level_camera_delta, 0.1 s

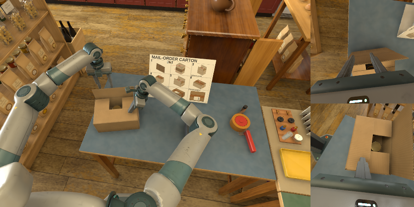R -165 898 565, -45 89 -5, -11 0 99, 0. L -318 828 703, 0 100 0, 100 0 9, 60. Base. Camera 1029, -1 82 57, 100 2 0

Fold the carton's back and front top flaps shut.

R500502500500500500500 L499509479500500500500
